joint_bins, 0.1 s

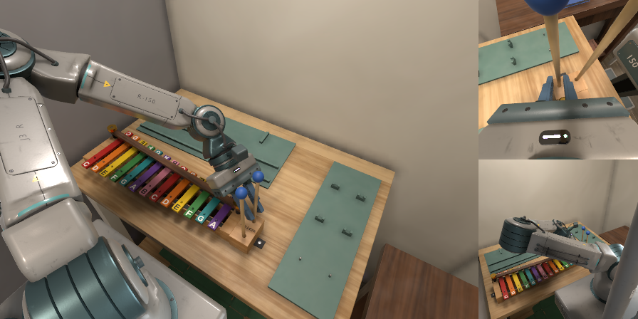R joints -72 65 -75 133 28 44 84, 369 -66 903, -19 -68 -70, -96 26 1, 20. Torso joints 517. Camera 67 -213 1436, 58 36 -73, 53 -85 1

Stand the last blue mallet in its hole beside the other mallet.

128 128 128 128 128 128 128 46 128
